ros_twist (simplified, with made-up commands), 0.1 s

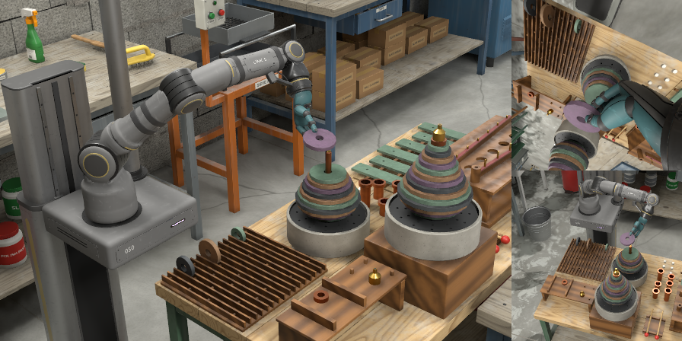R 416 365 281, 89 -40 -21, -19 9 -98, 6, tips 13 28 104, 18 46 106, 3 47 105. Base. Camera 1501 -949 1089, -62 63 -47, 73 68 -4

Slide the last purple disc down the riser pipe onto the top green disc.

twist: {linear: {x: 0.021, y: 0.031, z: -0.001}, angular: {x: -0.18, y: -0.52, z: 0.45}}
gripper: {position: 0.000}
thumb: {thumb_x: 0.000, thumb_y: 0.000, thumb_z: 0.000}
index: {index_x: 0.000, index_y: 0.000, index_z: 0.000}
middle: {middle_x: 0.000, middle_y: 0.000, middle_z: 0.000}
cmd_vel: {linear: {x: 0.000, y: 0.000}, angular: {z: 0.00}}
